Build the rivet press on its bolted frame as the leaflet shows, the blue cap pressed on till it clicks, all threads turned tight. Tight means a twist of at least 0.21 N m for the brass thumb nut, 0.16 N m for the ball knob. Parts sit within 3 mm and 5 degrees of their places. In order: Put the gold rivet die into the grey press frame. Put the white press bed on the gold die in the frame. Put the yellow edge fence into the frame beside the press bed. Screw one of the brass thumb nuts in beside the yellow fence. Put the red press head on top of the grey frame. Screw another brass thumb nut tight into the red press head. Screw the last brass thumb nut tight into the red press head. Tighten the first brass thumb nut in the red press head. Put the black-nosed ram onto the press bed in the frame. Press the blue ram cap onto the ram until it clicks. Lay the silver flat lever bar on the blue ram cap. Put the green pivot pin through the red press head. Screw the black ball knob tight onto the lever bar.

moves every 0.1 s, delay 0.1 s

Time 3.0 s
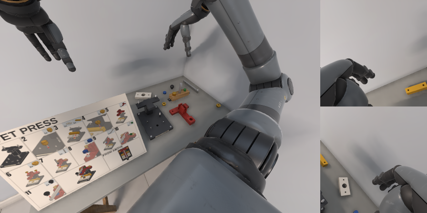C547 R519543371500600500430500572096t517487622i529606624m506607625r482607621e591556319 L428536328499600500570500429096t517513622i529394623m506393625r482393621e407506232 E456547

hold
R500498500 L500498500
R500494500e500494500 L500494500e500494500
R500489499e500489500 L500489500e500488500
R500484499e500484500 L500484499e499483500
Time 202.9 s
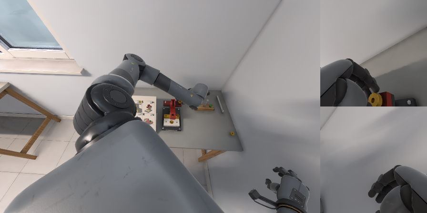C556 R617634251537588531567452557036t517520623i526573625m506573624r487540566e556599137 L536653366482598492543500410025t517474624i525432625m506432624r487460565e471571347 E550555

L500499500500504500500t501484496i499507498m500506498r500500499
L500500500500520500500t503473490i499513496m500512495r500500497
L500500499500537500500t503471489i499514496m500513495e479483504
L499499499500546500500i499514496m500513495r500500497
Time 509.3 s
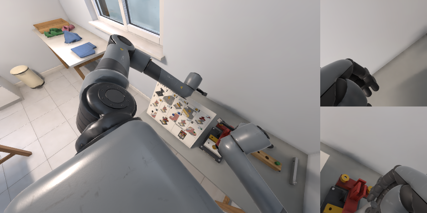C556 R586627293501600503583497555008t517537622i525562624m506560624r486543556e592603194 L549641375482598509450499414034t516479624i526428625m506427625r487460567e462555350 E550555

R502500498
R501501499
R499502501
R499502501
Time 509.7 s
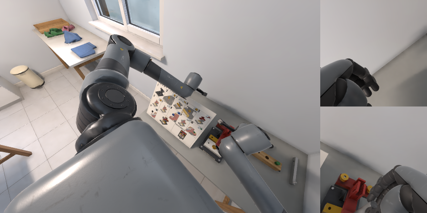C556 R586627292501600503583497555008t517537622i525562624m506560624r486543556e592603194 L549641375482598509450499414034t516479624i526428625m506427625r487460567e462555350 E550555

hold
hold
hold
R500502500
R500506500
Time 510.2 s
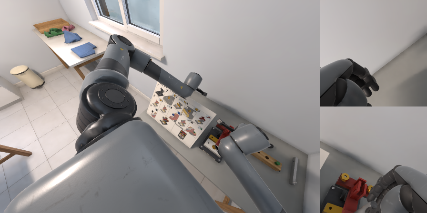C556 R586628293501600503583497555008t517537622i525562624m506560624r486543556e592604194 L549641375482598509450499414034t516479624i526428625m506427625r487460567e462555350 E550555

R500509500t502525489m500484492
R500510500e501499497
R500513500
R500517499
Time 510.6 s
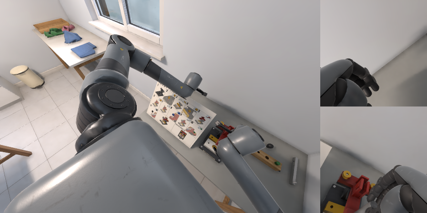C556 R586632293501600503583497555008t517537622i525561624m506560624r486543556e591604193 L549641375482598509450499414034t516479624i526428625m506427625r487460567e462555350 E550555

R500521499
R499523500
R499525500
R500524500
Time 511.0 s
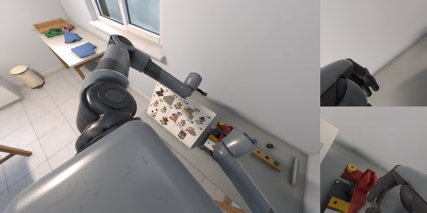C556 R586642293501600503583498555008t517536622i525561624m506560624r486543556e590605191 L549641375482598509450499414034t516479624i526428625m506427625r487460567e462555350 E550555

R500519499
R500512499e500500498
R500507500
R501504500
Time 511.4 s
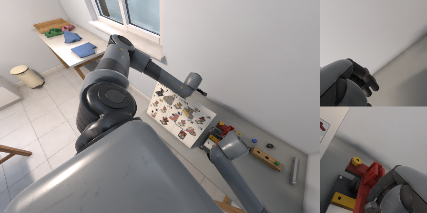C556 R586650293501600503583497555008t517536622i525561624m506560624r486543556e588607190 L549641375482598509450499414034t516479624i526428625m506427625r487460567e462555350 E550555

hold
R500500500
R500500500
Rt502524489i499486494m500486492
hold
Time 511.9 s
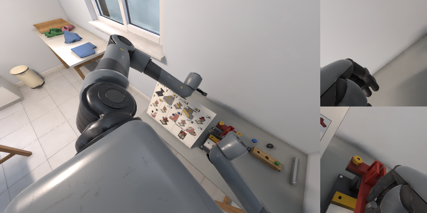C556 R586651293501600503583497555008t517536622i525561624m506560624r486543556e588607190 L549641375482598509450499414034t516479624i526428625m506427625r487460567e462555350 E550555

hold
Rt501513496i499493498m500492497
Rt500501500i500500501m500500501
Rt500499500i500501500m500501500
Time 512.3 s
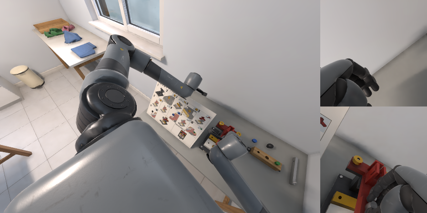C556 R586651293501600503583498555009t517536622i525561624m506560624r486543556e588607190 L549641375482598509450499414034t516479624i526428625m506427625r487460567e462555350 E550555

Rt500499500i500501500m500502500
Rt500499499i500502499m500502499
Rt500498500i500503500m500503500
Rt500493500i501506500m500505500r500499504
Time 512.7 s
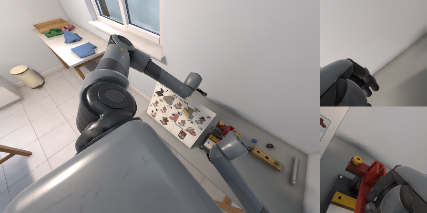C556 R586650293501600503583497555013t517533622i525564624m506563624r486543556e588607190 L549641375482598509450499414034t516479624i526428625m506427625r487460567e462555350 E550555

Rt500493501r500499505
Ri500502500r500499505
Rr500499505
Rm500501500r500499505
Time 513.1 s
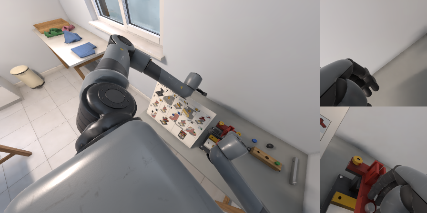C556 R586650293501600503583497555025t517527623i525569624m506567624r487542561e588607190 L549641375482598509450499414034t516479624i526428625m506427625r487460567e462555350 E550555

Rt500499500r500499504
Rr500499503
hold
hold
R500497499 L500499505
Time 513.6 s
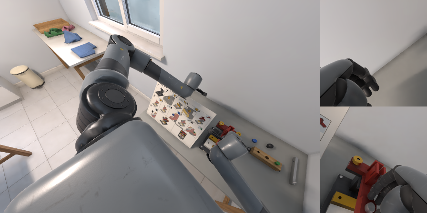C556 R586650293501600503583497555026t517526623i525568624m506568624r487540567e588607190 L549641375482598509449499414034t516479624i526428625m506427625r487460567e462555350 E550555

R500493499 L501497512
R500489500 L501495518
R498486499 L501494522
R493484495 L501493528
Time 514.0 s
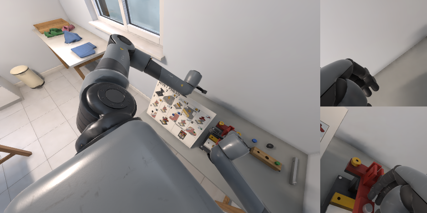C556 R586648293501600503583497555026t517526623i525568624m506568624r487540567e589606190 L549640380482598509450499414034t516479624i526428625m506427625r487460567e463554350 E550555

R487482489 L501492533
R479485483e499501491 L501492533
R474488479e497502490 L501492530
R476492480 L501493525
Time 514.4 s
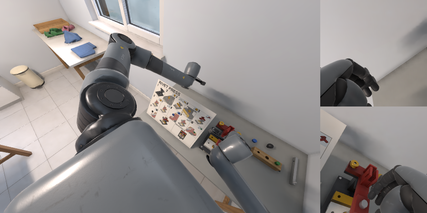C556 R579640287501600503583497555026t517526623i525568624m506568624r487540567e588607186 L550637395482598509450499414034t516479624i526428625m506427625r487460567e464553350 E550555

R481494485 L501495520
R489497492 L501498511
hold
L500500500
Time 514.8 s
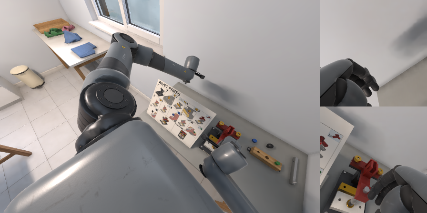C556 R573638282501600503584497555026t517526623i525568624m506568624r487540567e586608184 L550635402482598509449499414034t516479624i526428625m506427625r487460567e466553350 E550555

hold
hold
hold
L499500500
hold
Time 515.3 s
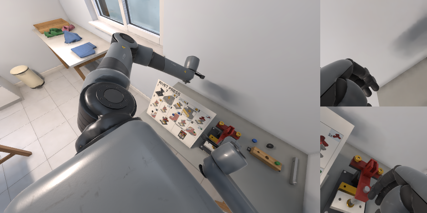C556 R573638282501600503583497555026t517526623i525568624m506568624r487540567e586608185 L550635402482598509450499414034t516479624i526428625m506427625r487460567e466553350 E550555

hold
hold
B500500504
B500500515
B500500532
